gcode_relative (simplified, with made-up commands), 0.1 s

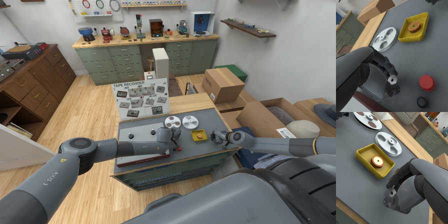R 357 -448 50, 0 0 -100, 100 0 0, 17, tips 16 28 123, 25 62 125, 6 62 124, -13 40 61. L 461 -199 43, 0 0 -100, -59 81 0, 17, tips 16 -29 123, 25 -63 125, 6 -62 125, -13 -56 121. Base. Head -19 49. Camera 125 -27 752, 62 -22 -75, -33 -94 0

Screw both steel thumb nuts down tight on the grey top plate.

T1 G91 G1 X1.1 Y12.2 Z11.2 A0.1 B-0.1 C6.8 S1.9
T1 M100 (thumb) -0.1 3.1 -1.0
T1 M100 (index) 0.0 -2.1 -0.2
T1 M100 (middle) 0.0 -2.1 -0.8
T2 G91 G1 X-0.6 Y5.6 Z13.6 A0.0 B0.1 C1.0 S2.1
